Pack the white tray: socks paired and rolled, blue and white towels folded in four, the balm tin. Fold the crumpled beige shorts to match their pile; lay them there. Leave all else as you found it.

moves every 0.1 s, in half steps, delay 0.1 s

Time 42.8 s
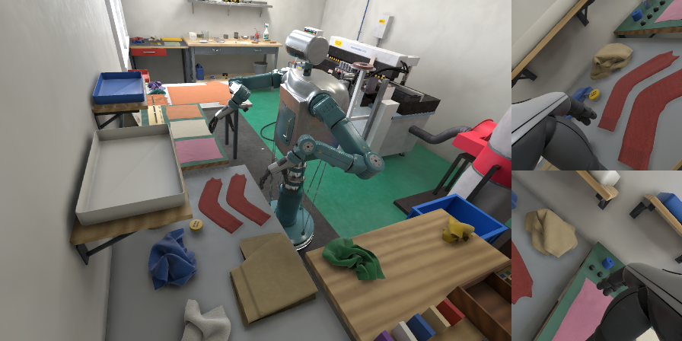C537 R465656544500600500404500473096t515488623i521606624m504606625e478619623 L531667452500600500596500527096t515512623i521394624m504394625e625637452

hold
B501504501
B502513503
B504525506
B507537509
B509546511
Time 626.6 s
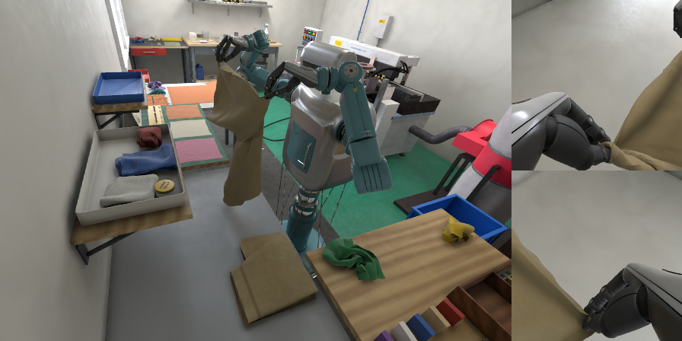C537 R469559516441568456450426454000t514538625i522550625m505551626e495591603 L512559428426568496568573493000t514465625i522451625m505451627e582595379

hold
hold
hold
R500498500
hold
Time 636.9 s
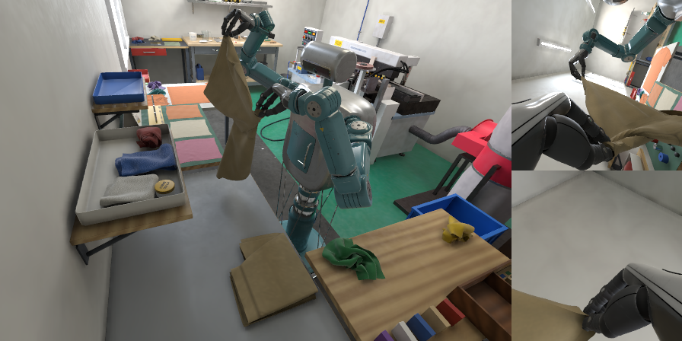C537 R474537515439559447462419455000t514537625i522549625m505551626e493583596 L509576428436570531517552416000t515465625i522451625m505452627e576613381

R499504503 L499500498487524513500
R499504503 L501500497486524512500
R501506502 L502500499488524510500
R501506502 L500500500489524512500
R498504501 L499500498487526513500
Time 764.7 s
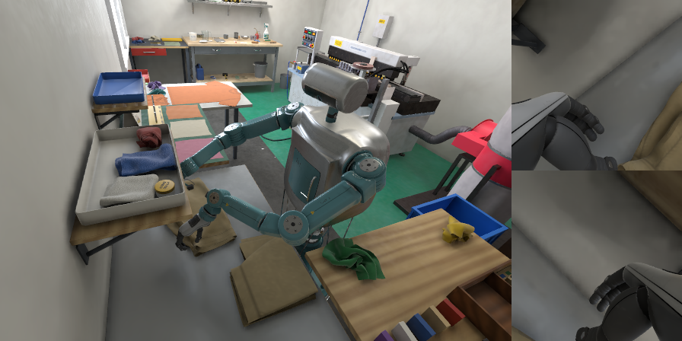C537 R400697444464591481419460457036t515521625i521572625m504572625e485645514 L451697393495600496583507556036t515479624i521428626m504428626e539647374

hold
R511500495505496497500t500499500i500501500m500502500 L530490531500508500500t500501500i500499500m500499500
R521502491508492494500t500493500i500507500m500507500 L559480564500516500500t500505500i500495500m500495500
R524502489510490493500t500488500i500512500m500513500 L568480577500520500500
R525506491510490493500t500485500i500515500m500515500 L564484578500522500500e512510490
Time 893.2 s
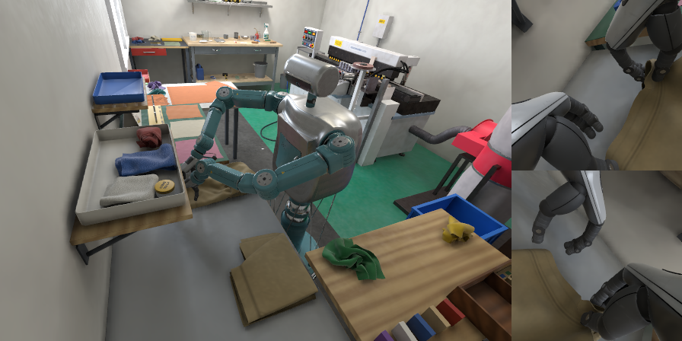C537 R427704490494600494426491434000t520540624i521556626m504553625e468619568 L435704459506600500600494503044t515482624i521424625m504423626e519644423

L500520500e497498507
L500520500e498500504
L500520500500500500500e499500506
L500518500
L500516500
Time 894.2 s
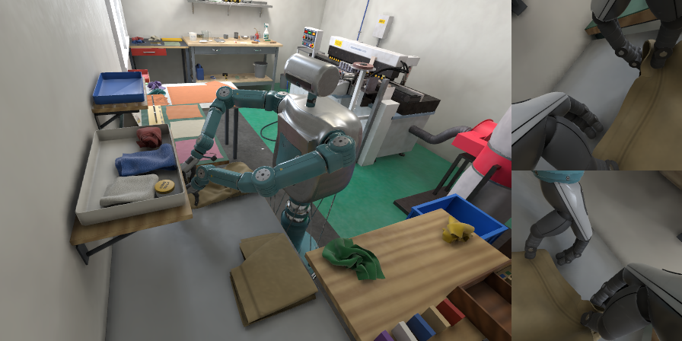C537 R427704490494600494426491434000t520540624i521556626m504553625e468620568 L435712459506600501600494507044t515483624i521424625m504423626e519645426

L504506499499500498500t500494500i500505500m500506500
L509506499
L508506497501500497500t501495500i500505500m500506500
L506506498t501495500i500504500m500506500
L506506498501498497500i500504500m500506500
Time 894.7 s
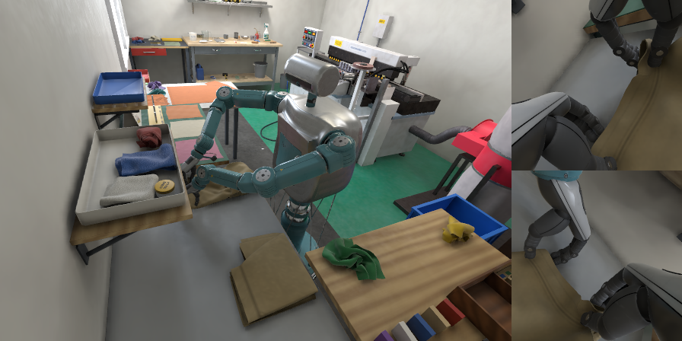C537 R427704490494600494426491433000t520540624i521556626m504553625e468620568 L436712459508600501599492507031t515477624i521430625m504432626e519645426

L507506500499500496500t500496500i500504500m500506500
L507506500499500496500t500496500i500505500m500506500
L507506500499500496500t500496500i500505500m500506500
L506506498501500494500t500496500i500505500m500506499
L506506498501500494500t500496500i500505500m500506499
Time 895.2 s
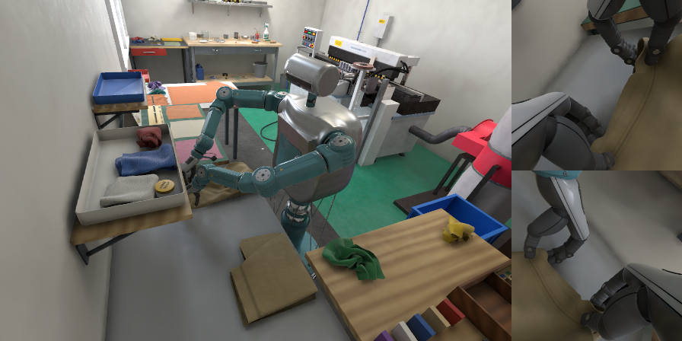C537 R427704490494600494426491433000t520540624i521556626m504553625e468620568 L438712459512599501599488507018t515471624i521436625m504441626e519645426

L507506500500500493500t500496500i500505500m500506500
L507506500500500493500t500496500i500506500m500505500
L506506498500500493500t500496500i500506500m500506500
L503504498t500495500i500506499m500506499
Lt500495500i500507500m500506500
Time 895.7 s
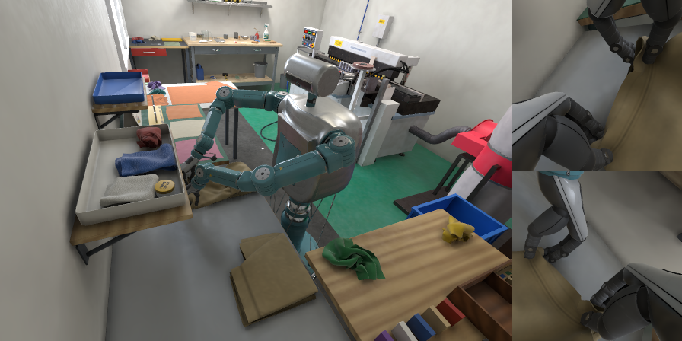C537 R427704490494600494426491433000t520540624i521556626m504553625e468620568 L439712459517599501598483507006t515467625i521444626m504448626e518644427

L502504499t500496500i500506500m500506500
Lt500499499i500507498m501502499
L502504499t501489497i499507497m501505497
L502502499t502476492i498514494m501509495
Lt504466486i497520490m501513493
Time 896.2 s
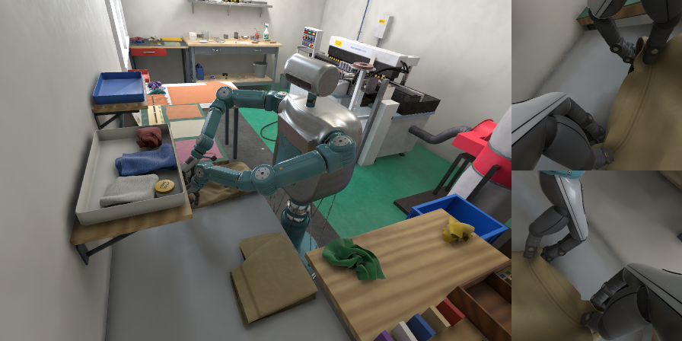C537 R427704490494600494426491433000t520540624i521556626m504553625e468620568 L439712459517598501598483507002t515467625i521449625m504450626e518644427

L502500499t504464484i498523489m501514493
hold
Li497522489
Lt504464483
hold
L502500499i497522489
R501496502 L503490501499500506500
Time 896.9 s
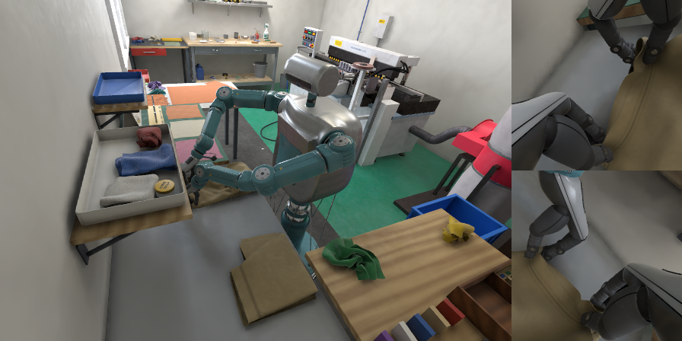C537 R427704490494600494426491433000t520540624i521556626m504553625e468620568 L439711459517598501598483507001t515466625i521450626m505451626e518644427

R503492501 L503480501499502510500
R506488501 L506474501501502512500t504463483
R506486501 L508470502499502513500
R507484503 L509468503499502513500
R507480503 L509468503501502512500e507490467
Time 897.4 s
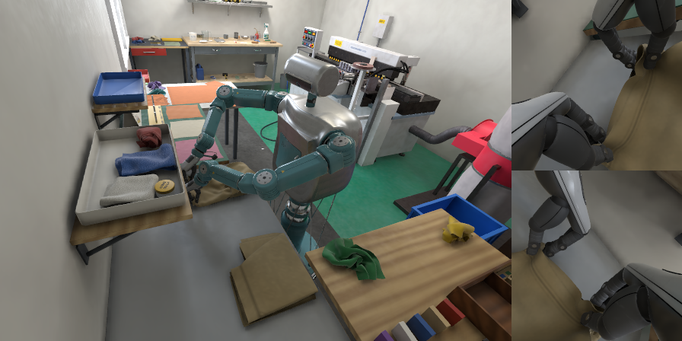C537 R428701490494600494426491433000t520540624i521556626m504553625e468618570 L440705459508600500600492505001t515466625i522450626m505451626e520644418

R507478503e501478504 L508466502501502512500e505488468
R508478504502498499500 L508464502499502513500i497523488
R508476502 L509464503499502513500
R509476503 L512464504501502512500
R509474503498500501500 L511462502501502509500
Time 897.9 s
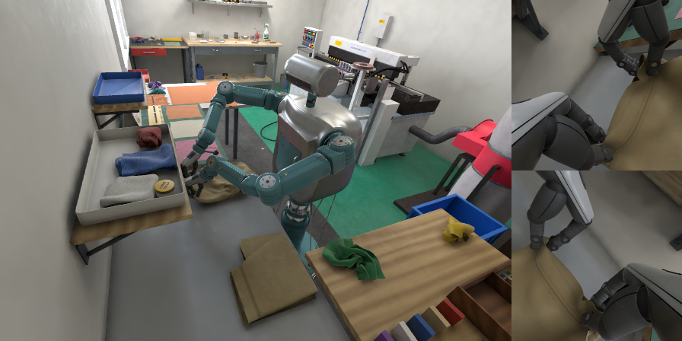C537 R430695491494600494426492433000t520540624i521556626m504553625e468612571 L442696460496600500600504504001t515466625i521450626m505451626e522642410

R509470503498500504500 L512460504500502507500
R512468507498498504500 L512458504499502506500
R514464507497498502500 L513456506499502506500
R515460504497498502500 L515456504499502506500e502480484
R516458506498498504500 L516454506502502506500e502478484
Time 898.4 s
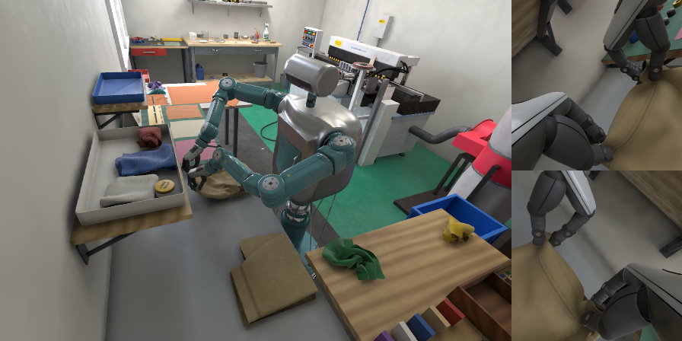C537 R433687492491599491427488433000t520540624i521556626m504553625e471609577 L445685461489599500599511502001t515466625i521450626m505451626e523638406

R516456506498498504500 L518452505502502506500
R517454508497498502500 L521452506499502506500
R519450507497498502500 L519450507499502506500
R517452508498498504500e513474520 L519452507501500504500
R512470504m500491495 L512470504501500504500
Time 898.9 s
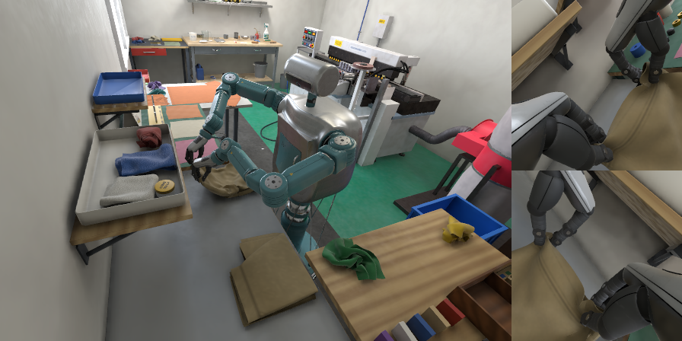C537 R437674494488599488429483432000t520540624i521556626m504553625e474603584 L450672463483599500599517500001t515466625i521449626m505451627e524633402

hold
hold
hold
hold
L500498500
R503494501 L503492501
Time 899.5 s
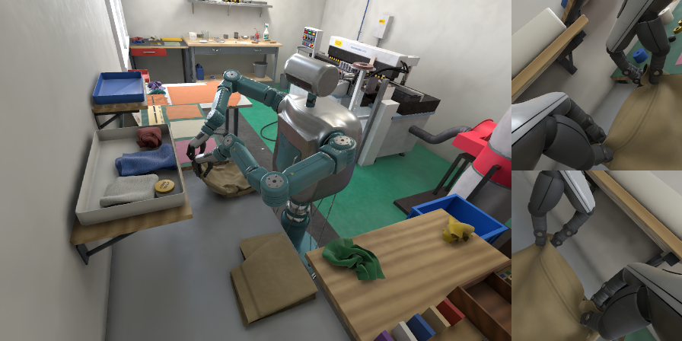C537 R439672494488599488429483431000t520540624i521556626m503553624e474602584 L451670463482598500598518500001t515466625i521449626m505451627e524633402

R512472504497498502500 L514468503501502502500
R523448506493496504500 L525444505501502504500
R529440507494496506500 L530434506500502507500e502468484
R530440506496498505500 L529434505500504507500e502466484
R528442506496498505500 L528438503500504507500e503468486
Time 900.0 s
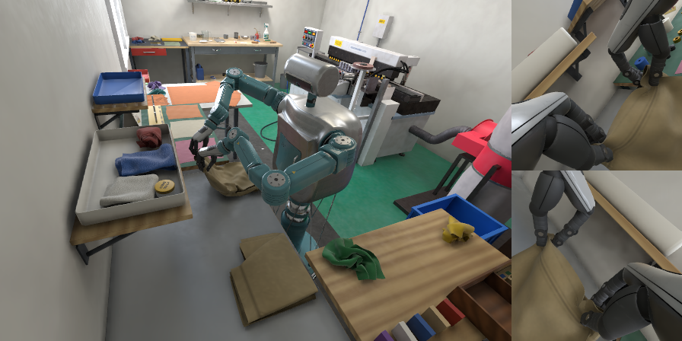C537 R443661496485598484431478431000t520540624i521556626m503553624e479599591 L456658465478598501598522499000t515466625i521449626m505451627e525627399

R527442504496498505500 L527438504500502507500
R527442504495496503500 L527436504500502507500
R526444502493496504500e520482520 L526438502500502507500
R524446501494496506500e519480518 L524440501500502507500
R523446502496498505500 L524442501500504507500
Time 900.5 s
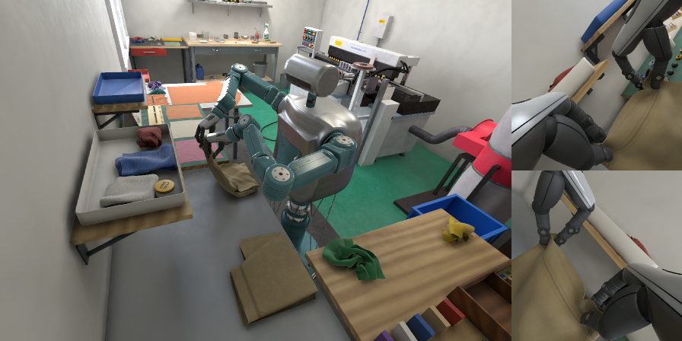C537 R450646496481596479434471430000t520540624i521556626m503553624e484594596 L463641465471596501596529496000t515466625i521449626m505451627e525619396

R523446502496500505500 L524442501502502506500
R524446501496500505500 L525442498502500506500
R525446498495500503500 L525442498500500507500
R526446495495500503500 L526442495500500507500
R524448493496500505500 L526444495501500504500e507464493
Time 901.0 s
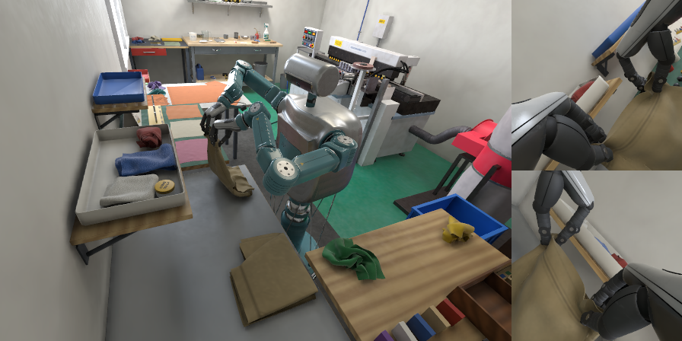C537 R457631496477594475436466431000t520540623i521556626m503553624e488591599 L469626465465594502593535495000t515466625i521449626m505451627e526612395

R524448493496500505500 L524446493501500504500
R523450492495498503500e513474498 L523448492500500507500
R521452491495500503500 L519450490500500507500
R515454490496500505500 L517452489502500506500
R512458490496500505500 L514454488502500506500
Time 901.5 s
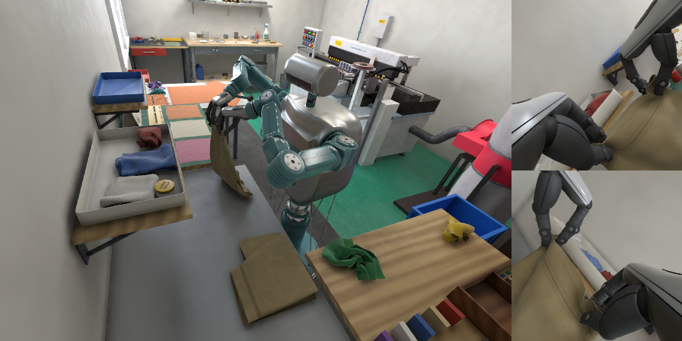C537 R462618494473592471437460433000t520540623i521556626m503553624e490585598 L475612463459591502591541495000t515466625i521449626m505451627e529604393

R509460489495500503500 L509458489501500504500
R507460488497500502500 L507462488499500503500
R504464488498500504500 L506462487499500503500
R506464487 L506464487501500504500
R507464488497500502500 L507464488
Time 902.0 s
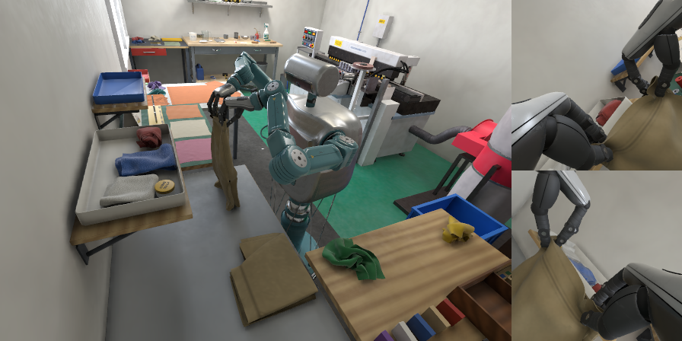C537 R464607491470590468439456434000t520540623i521556626m503553624e491580596 L477601460456590502590544495000t515466625i521449626m505451627e531600391

R507466488 L507466488499500503500
R505468489498500501500 L506466487499500503500
R504470488498500504500e497492488 L506470487501500504500
R506472487e494494487 L506472487e513484491
R506474487497500502500e497490488 L506474487501500504500
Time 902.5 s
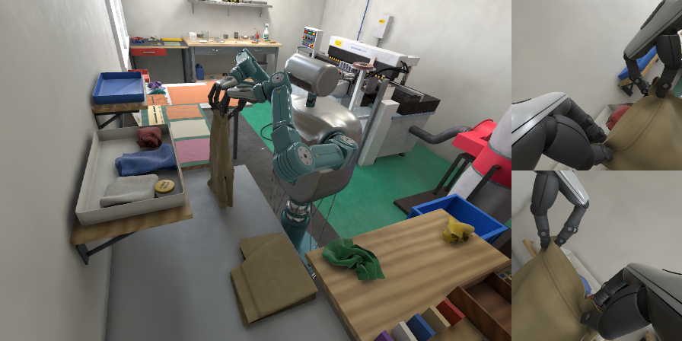C537 R466599487468588466440453435000t520540623i521556626m503553624e491577592 L479593457453588503588547495000t515466625i521449626m505451627e534596390

R504474488 L506474487
R505478489 L507478488
R503488493499500503500 L502488492501500502500
L501496497
hold
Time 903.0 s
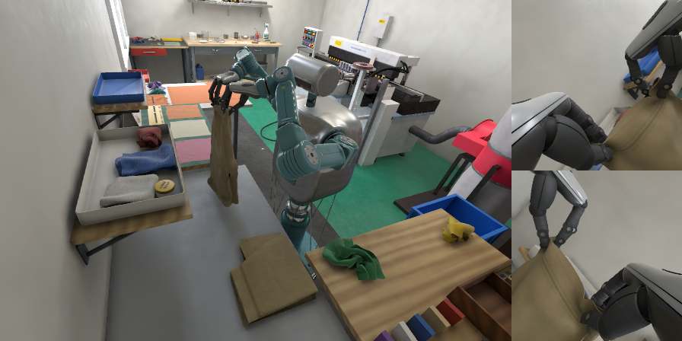C537 R467594485467588465440452436000t520540623i521556626m503553624e491574590 L480588454451587503587549495000t515466625i521449626m505451627e536594388

hold
hold
hold
hold
hold
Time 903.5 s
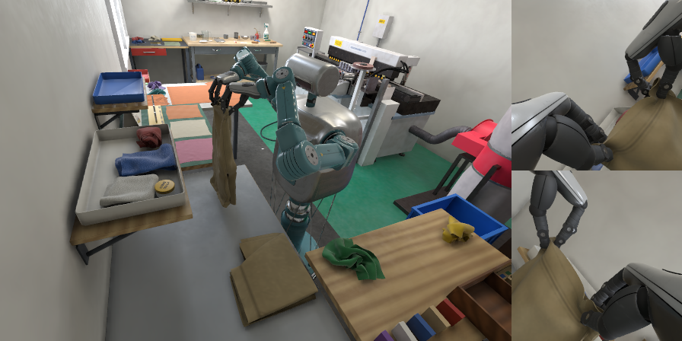C537 R467594485467587465441451436000t520540623i521556626m503553624e491574590 L480588454451587503587549495000t515466625i521449626m505451627e536594388

hold
hold
hold
hold
hold
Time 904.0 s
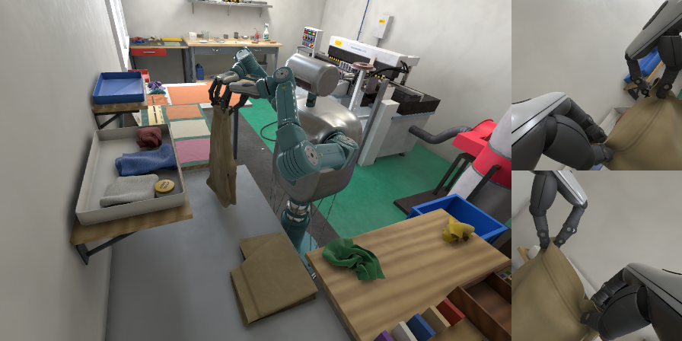C537 R467594485467587465441451436000t520540623i521556626m503553624e491574590 L480588454451587503587549495000t515466625i521449626m505451627e536594388

hold
hold
hold
hold
hold
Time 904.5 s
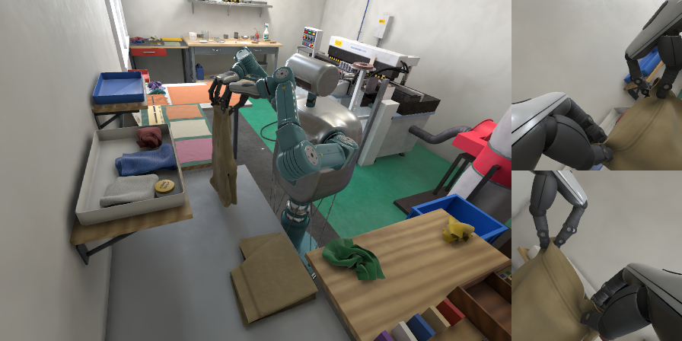C537 R467594485467587465441451436000t520540623i521556626m503553624e491574590 L480588454451587503587549495000t515466625i521449626m505451627e536594388

hold
hold
hold
hold
hold
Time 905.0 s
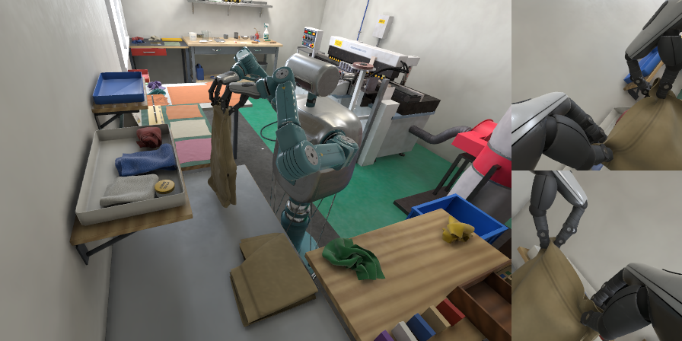C537 R467594485467587465441451436000t520540623i521556626m503553624e491574590 L480588454451587503587549495000t515466625i521449626m505451627e536594388

hold
hold
hold
hold
hold
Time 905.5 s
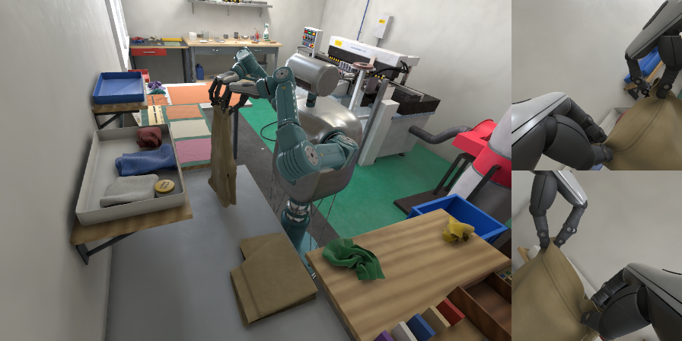C537 R467594485467587465441451436000t520540623i521556626m503553624e491574590 L480588454451587503587549495000t515466625i521449626m505451627e536594388

hold
hold
hold
hold
hold
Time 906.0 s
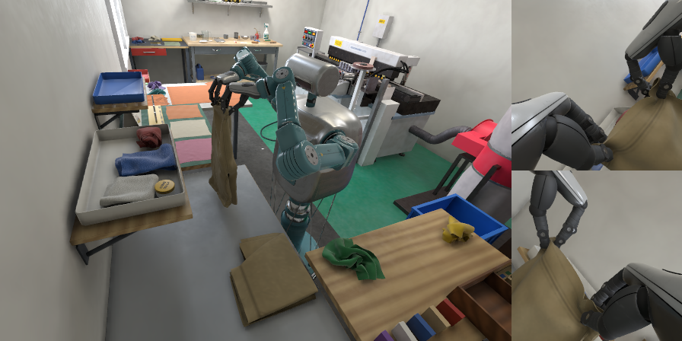C537 R467594485467587465441451436000t520540623i521556626m503553624e491574590 L480588454451587503587549495000t515466625i521449626m505451627e536594388

hold
hold
hold
hold
hold
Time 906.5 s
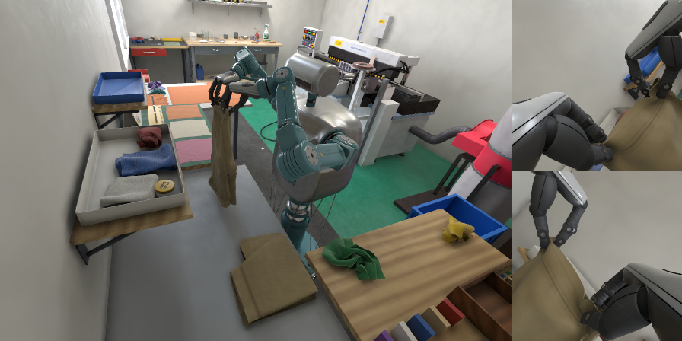C537 R467594485467587465441451436000t520540623i521556626m503553624e491574590 L480588454451587503587549495000t515466625i521449626m505451627e536594388

hold
hold
hold
hold
hold
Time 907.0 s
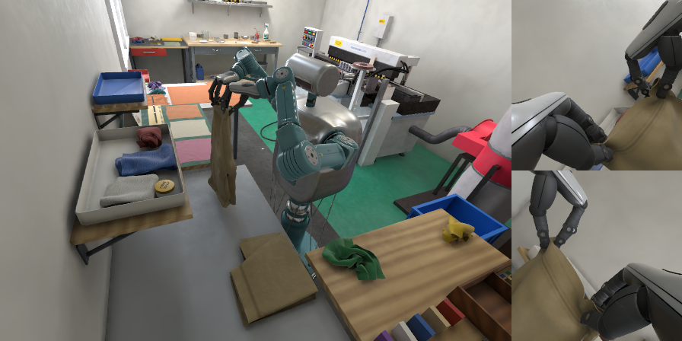C537 R467594485467587465441451436000t520540623i521556626m503553624e491574590 L480588454451587503587549495000t515466625i521449626m505451627e536594388

hold
hold
hold
hold
hold
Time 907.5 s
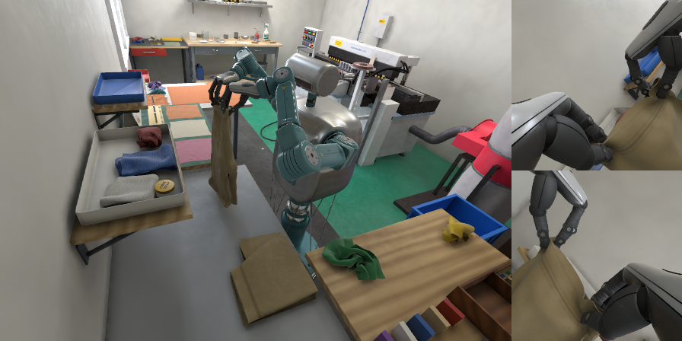C537 R467594485467587465441451436000t520540623i521556626m503553624e491574590 L480588454451587503587549495000t515466625i521449626m505451627e536594388

hold
hold
hold
hold
hold
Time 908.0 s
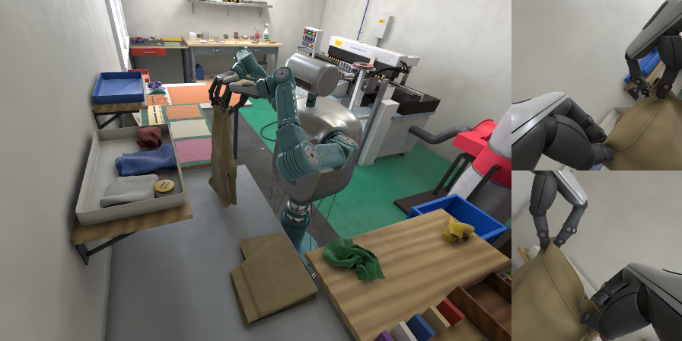C537 R467594485467587465441451436000t520540623i521556626m503553624e491574590 L480588454451587503587549495000t515466625i521449626m505451627e536594388

hold
hold
hold
hold
hold
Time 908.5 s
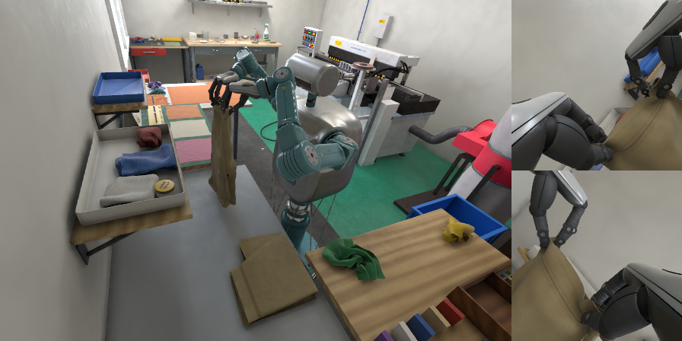C537 R467594485467587465441451436000t520540623i521556626m503553624e491574590 L480588454451587503587549495000t515466625i521449626m505451627e536594388

hold
hold
hold
hold
hold
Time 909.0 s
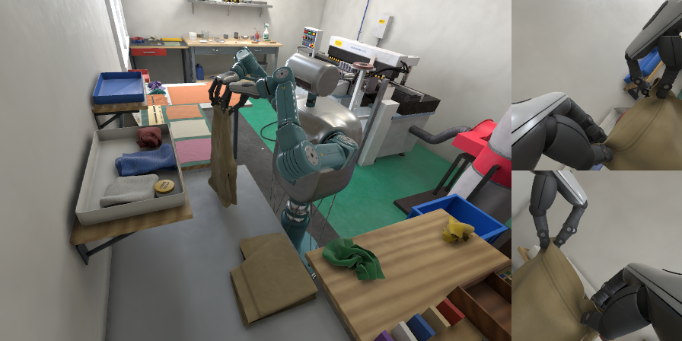C537 R467594485467587465441451436000t520540623i521556626m503553624e491574590 L480588454451587503587549495000t515466625i521449626m505451627e536594388

hold
hold
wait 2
B497506507
B493518522
B487531539
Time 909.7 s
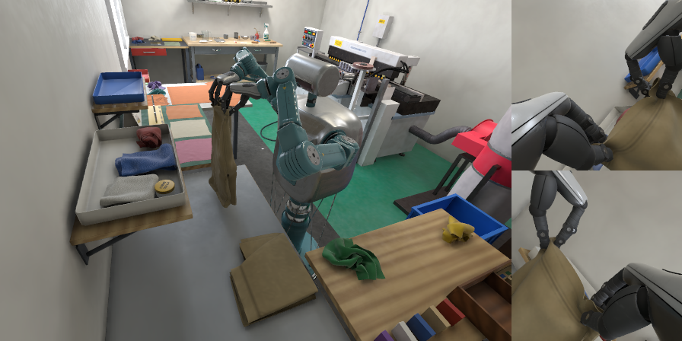C537 R469594480468587463442451434000t520540623i521556626m503553624e491575585 L483588450452587501587548498000t515466625i521449626m505451627e541594385

B482541553
B479547561
R503498501500500500500 B479549562
B481545557
B484537548
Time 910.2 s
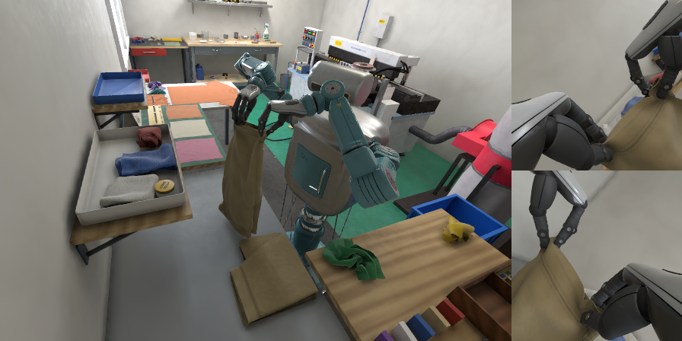C537 R498594437477588458458452423000t520540623i521556626m503552624e495574546 L519588410452587491585549517000t515466625i521450626m505451627e589594361

B489526534
B495512516
hold
hold
hold
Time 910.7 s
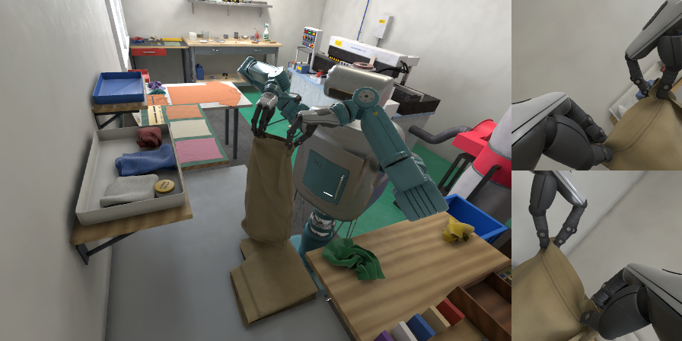C537 R507594427480587456463452421000t521540623i521556626m503552624e498574535 L529588402453587488584549522000t515466625i521450626m505451627e603594357

hold
hold
hold
hold
hold
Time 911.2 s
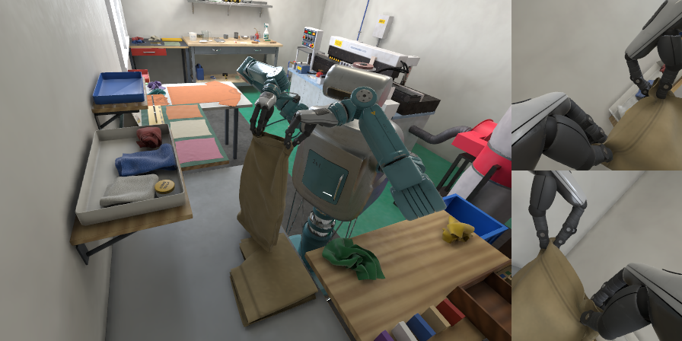C537 R507594427480587456463452421000t521540623i521556626m503552624e498574535 L529588402453587488584549523000t515466625i521450626m505451627e603594357

hold
hold
hold
hold
hold
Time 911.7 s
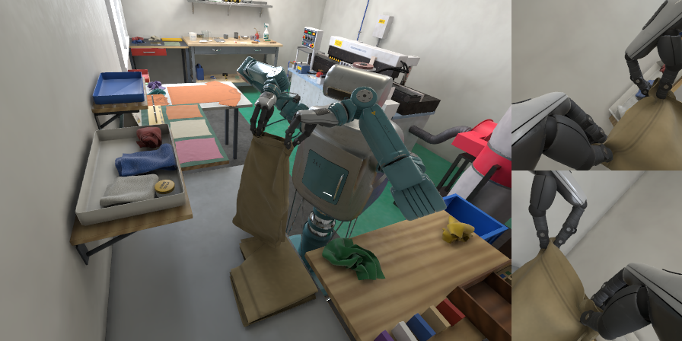C537 R508594427480587456463452421000t521540623i521556626m503552624e498574535 L530588402453587488584549523000t515466625i521450626m505451627e603594357

hold
L500500500
hold
hold
hold
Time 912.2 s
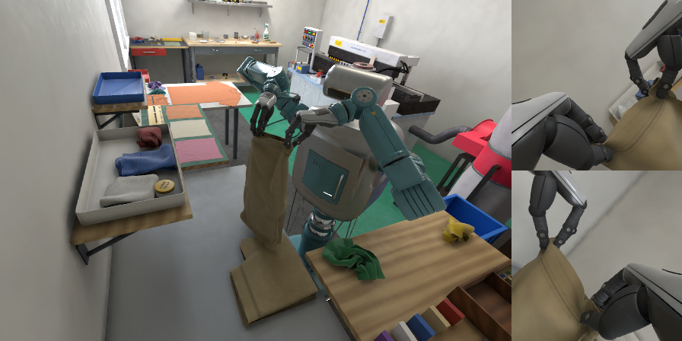C537 R508594427480587456463452421000t521540623i521556626m503552624e498574535 L530588402453587488584549523000t515466625i521450626m505451627e603594357

hold
hold
hold
hold
hold
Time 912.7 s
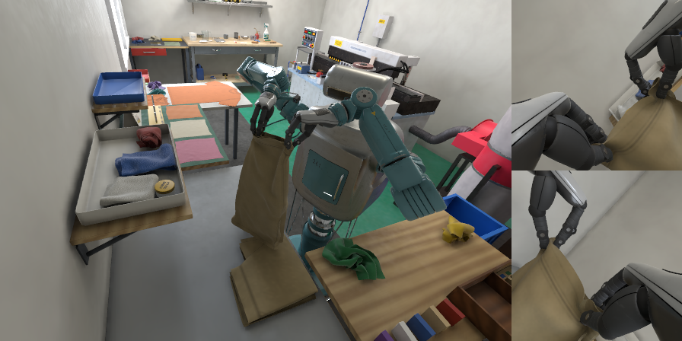C537 R508594427480587456463452421000t521540623i521556626m503552624e498574535 L530588402453587488584549523000t515466625i521450626m505451627e603594357

hold
hold
hold
hold
hold
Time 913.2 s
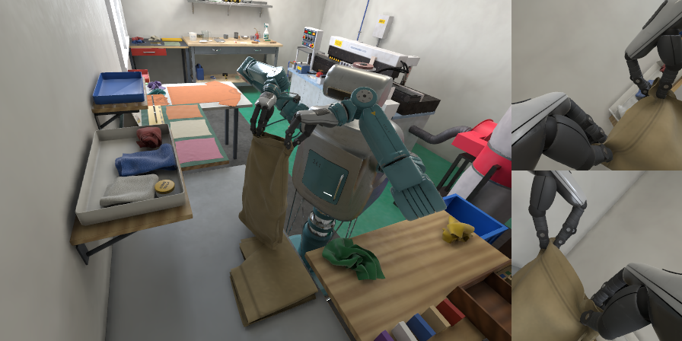C537 R508594427480587456463452421000t521540623i521556626m503552624e498574535 L530588402453587488584549523000t515466625i521450626m505451627e603594357

hold
hold
hold
hold
hold
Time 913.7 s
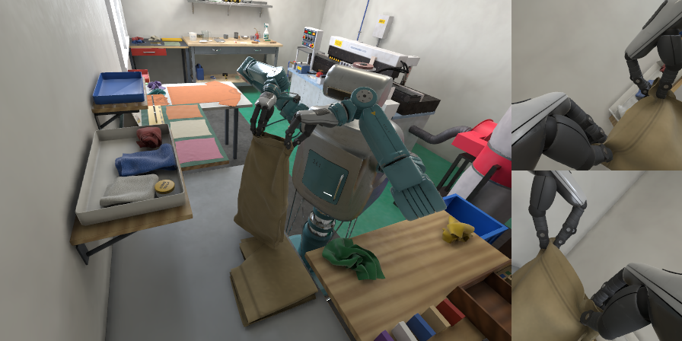C537 R508594427480587456463452421000t521540623i521556626m503552624e498574535 L530588402453587488584549523000t515466625i521450626m505451627e603594357

hold
hold
hold
hold
hold
